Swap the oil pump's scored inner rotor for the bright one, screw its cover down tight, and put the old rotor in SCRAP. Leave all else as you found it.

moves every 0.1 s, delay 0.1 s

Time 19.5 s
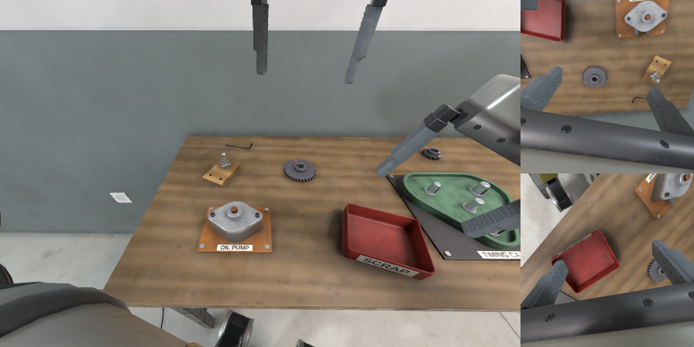C544 R550544288470595504419472552110e621517245 L514516322500600500405500532110e446475305 E519544

R492505497498499489500e489476513
R495505498498500490500e489475509
R497505498499501490500e490478507
R499504499499501491500e490480506
R500504499499501492500e492483504
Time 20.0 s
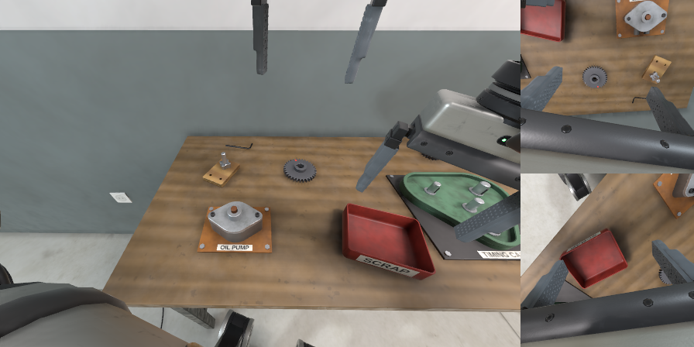C544 R547547286489599500416491553110e615504251 L514516322500600500405500532110e446475305 E519544

R501503499500502493500e492485503
R501502499500502494500
R502501500500501496500e494490501
R502501500500500497500e496491499
hold
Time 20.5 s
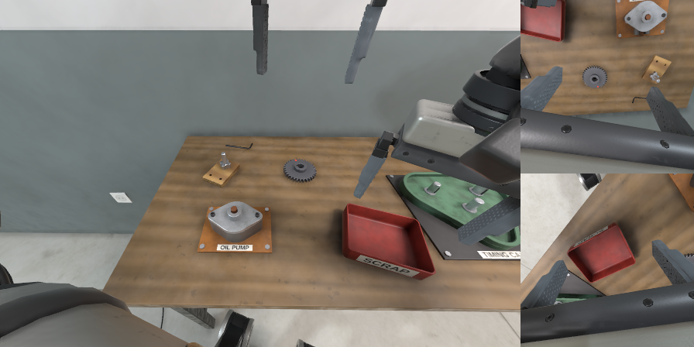C544 R548548286500600500417499555110e611498251 L514516322500600500405500532110e445475305 E519544

hold
hold
L496506498500504500500
L491514495500510500500
L483525492500518500500
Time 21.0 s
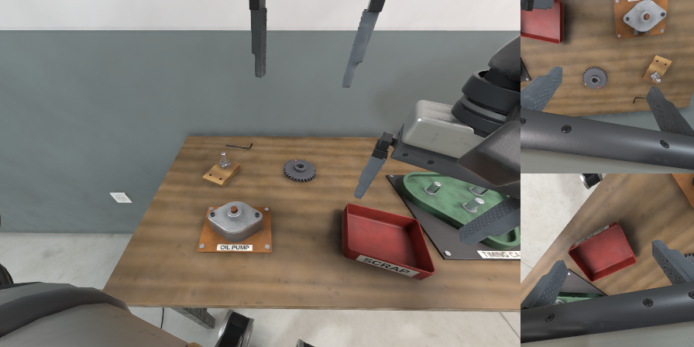C544 R548548286500600500417500555110e611498251 L513519321500600500408500539110e443476306 E519544

L477534488500525500500
L473539486500529500500
L472541485500530500500e468520508
L472542485500531500500e470521506
L472542485499531500500e471523505
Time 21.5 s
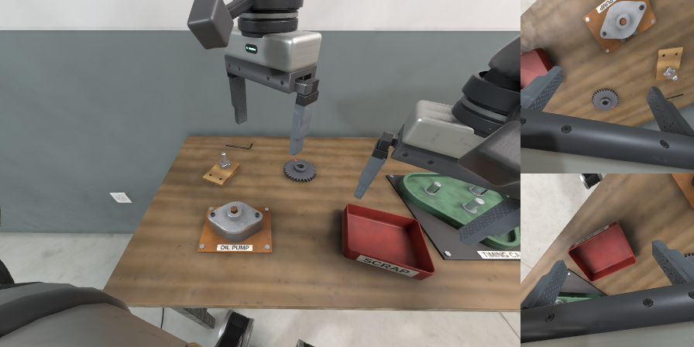C544 R548548286500600500417499555110e611498251 L498541313500600501441500580110e426487311 E519544

L472540486499530501500
L474537487500527501500
L481528490500520500500
L488517494500513500500
L495507497
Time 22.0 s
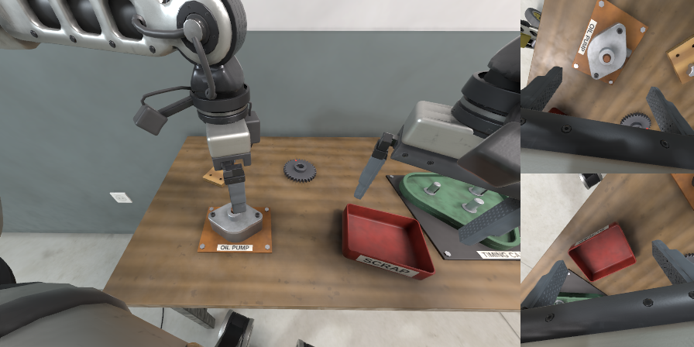C544 R548548286500600500417500555110e612498251 L487558307500600500480500598110e415498312 E519544

L499502499
hold
hold
L504505500500502500460
L510511500500504500460
L518521499500508500460e522502511
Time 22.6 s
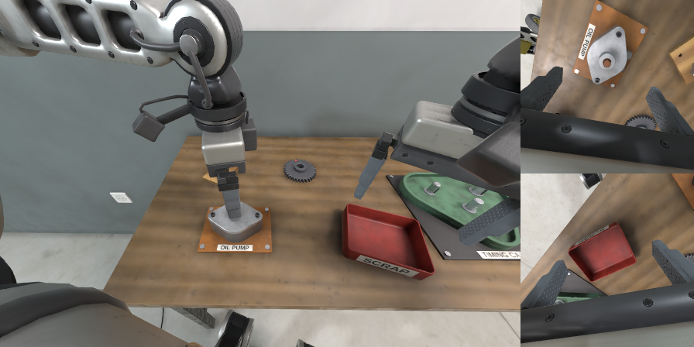C544 R548548286500600500417500555110e612498252 L488560307500600500483500599080e417499314 E519544

L524529499500510500460e529504514
L521529499500509500460
L515525499500508500482
L509521499500506499500
L504519500500503499500
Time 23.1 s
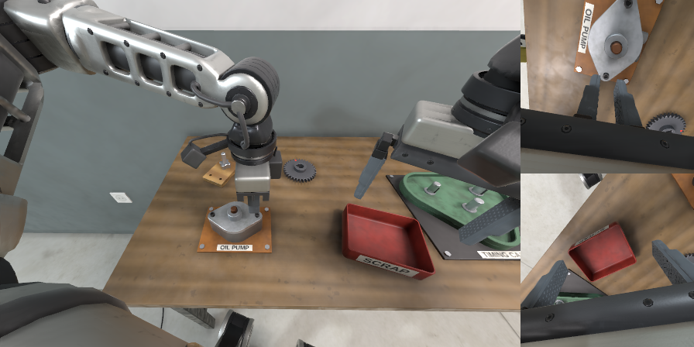C544 R548548286500600500417500555110e611498251 L497574306500600500499500600019e429503320 E519544

L501517500500502500500
L500513500500502500500
L500507500
hold
hold
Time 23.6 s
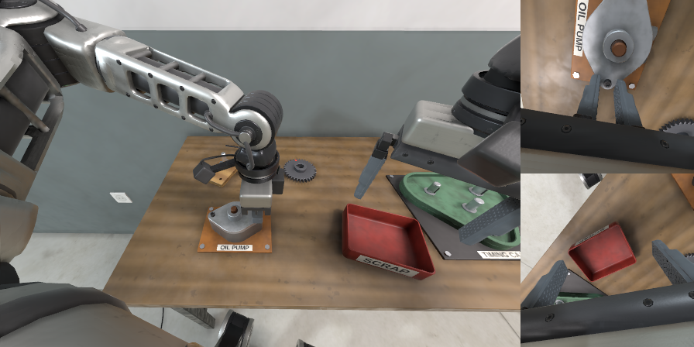C544 R548548286500600500417500555110e611498251 L498580306500600500503500600019e430506321 E519544

hold
L500500500500476500481e500496499
L500500500500451500500
L500500500500442500500e502492498
L500500500500441500500
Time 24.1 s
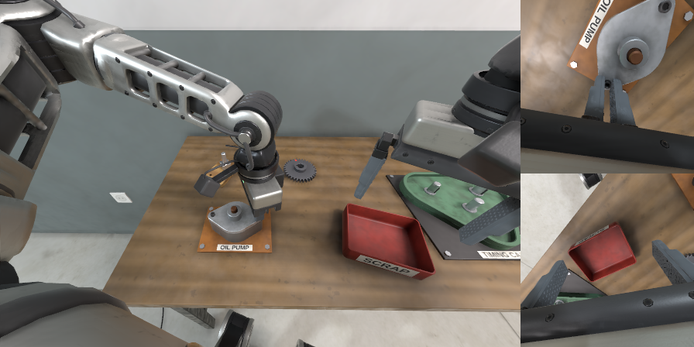C544 R548548286500600500417500555110e611498251 L498580306500600500448500585009e430504321 E519544

L500500500500441500500e503491497
L500500500500441500500
L500500499500441500500
L500500499500441500500e502492498
L501500499500441499500
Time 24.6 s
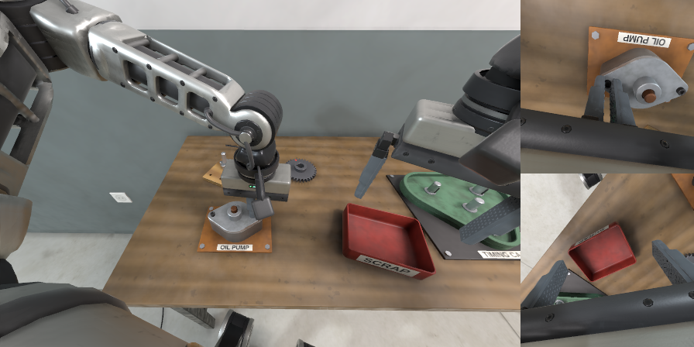C544 R548548286500600500417500555110e611498251 L498580306500600500400500491009e432500319 E519544

L501500499500442499500e503490497
L501500499499442499500
L501500499499441499500e503490496
L501500500500441500500
L501500500500441500500
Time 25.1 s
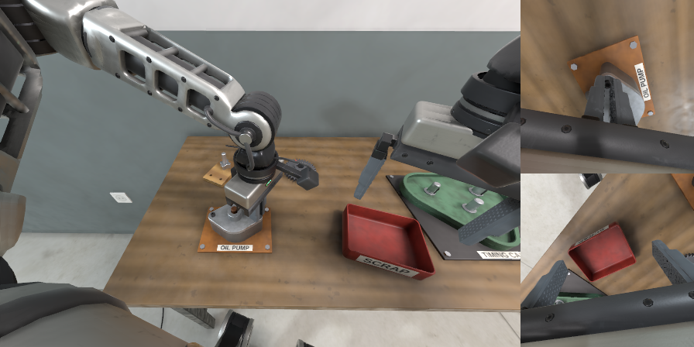C544 R548548286500600500417500555110e612498252 L498580306500600500463500407009e434495318 E519544

L501500500500441499500e504488494
L501500500500441499500
L501500500500441500500
L501500500500442500500
L501500500500441500500e508486493
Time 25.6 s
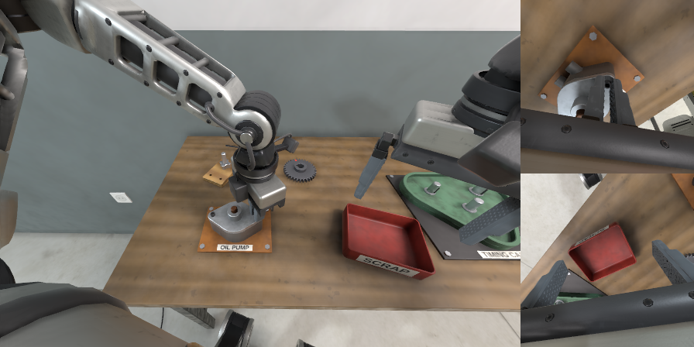C544 R548548286500600500417500555110e611498251 L498580306500600500567500426009e436489315 E519544

L501500501500441500500
L501500501500441500500e503495497
L501500501500441500500
L501500501500441500500e500500500
L501500501501442500500
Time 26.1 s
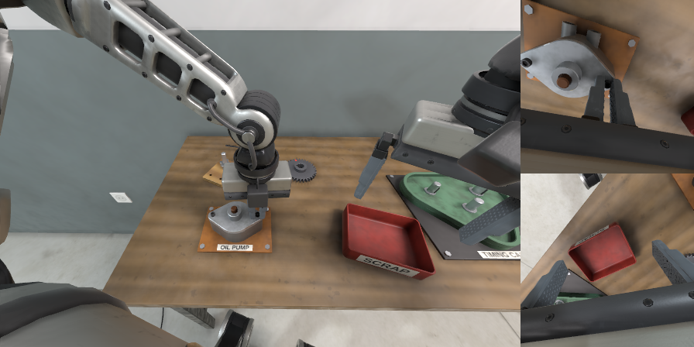C544 R548548286500600500417500555110e611498252 L498580306500600499596500527009e438485313 E519544

L500500501501442500500
L500500501500445500500
L500500501500465500500
hold
hold
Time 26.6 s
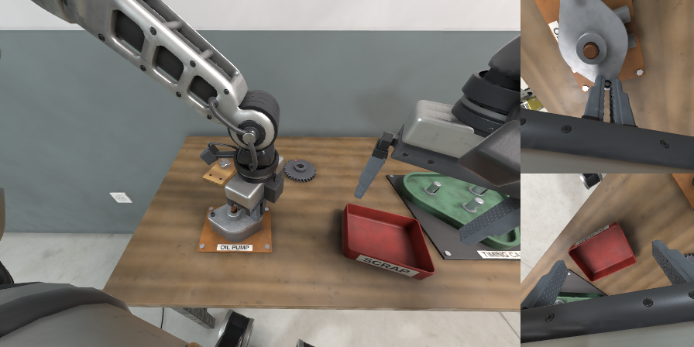C544 R548548286500600500417500555110e611498252 L498580306500600500552500585009e441481310 E519544

hold
L500500500500524500510
L500500500500548500500
L500500500500557500500
L500500500501557500500
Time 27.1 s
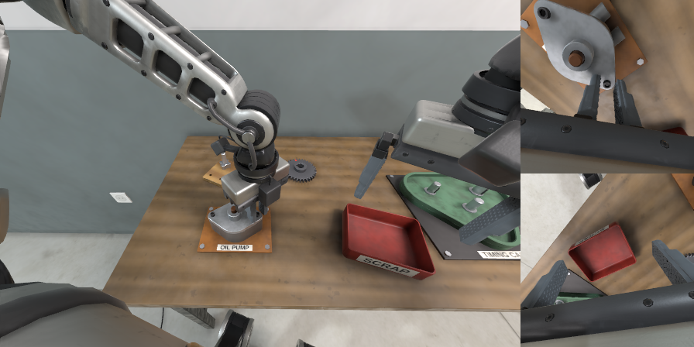C544 R548548286500600500417500555110e611498251 L498580306500600500590500544019e438486313 E519544

L500500500501557500500
L500500500500557500500
L500500500500557500500e496510505
L500500500500557500500
L500500500500557500500
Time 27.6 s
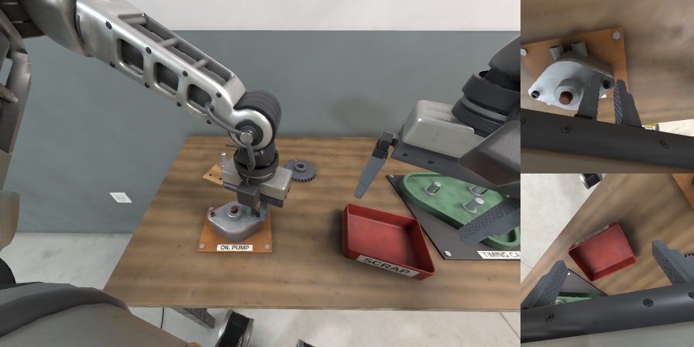C544 R548548286500600500417500555110e611498251 L498580306500600500581500442019e434493317 E519544

L500501500500557500500
L500501500500557500500e497508503
L500500500500557500500
L500499500500557500500
L500500500500557500500
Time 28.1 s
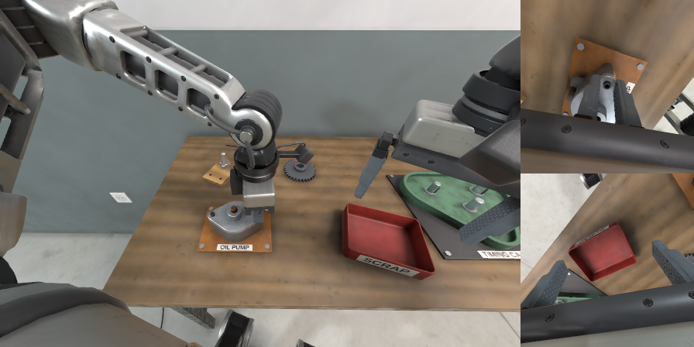C544 R548548286500600500417500555110e611498251 L498580306500600500488500401019e432498319 E519544

L500501500500557500500e498507503
L500500500500557500500
L500500500500557500500
L500500500500557500500e498506502
L500500500500557500500
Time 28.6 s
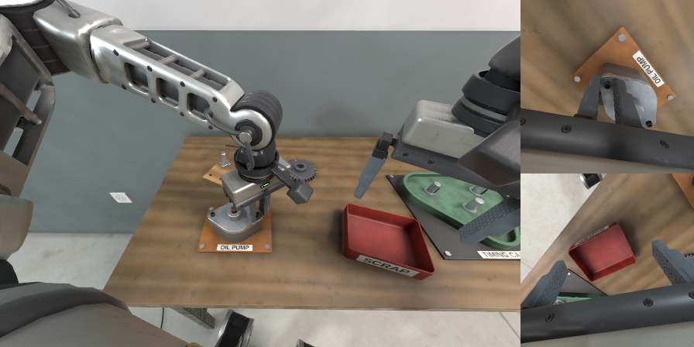C544 R548548286500600500417500555110e611498251 L498580306500600500407500464019e431502320 E519544

L500500500500557500500
L500500500500557500500e498507502
L500500500500557500500
L500500500500557500500e499504501
L500501500500557500500
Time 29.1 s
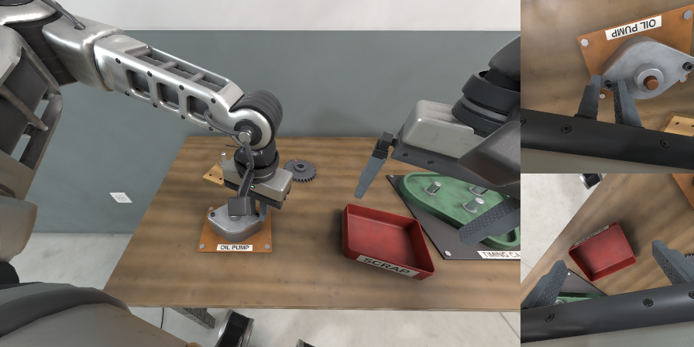C544 R548548286500600500417500555110e611498251 L498580306500600500424500565019e430506321 E519544

L500500500500557500500
L500500500500550500481e499503501
L500500500500509500500
L500500500500465500500
L500500500500445500500e502494498
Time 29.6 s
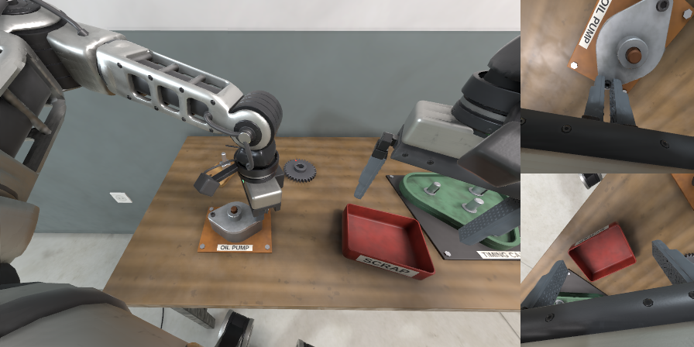C544 R548548286500600500417500555110e611498251 L498580306500600500452500588009e430507322 E519544

L500500500500442500500
L500500500500441500500
L500500500500441500500e502492498
L500500500500441500500
L501500499500441500500
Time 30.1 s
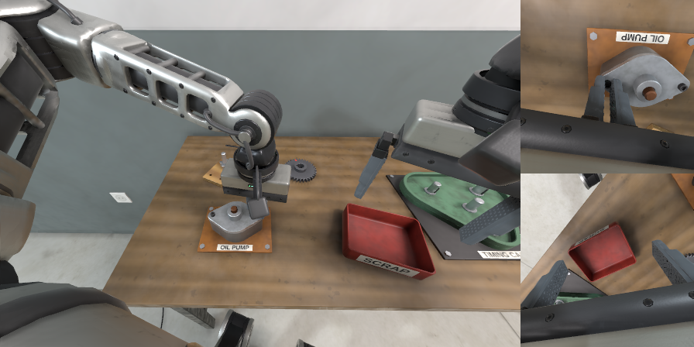C544 R548548286500600500417500555110e611498251 L498580307500600500400500497009e430503321 E519544

L501500499500441500500e503492498
L501500499500441500500
L501500500500442500500
L501500500500442499500e502491497
L501500500500441499500
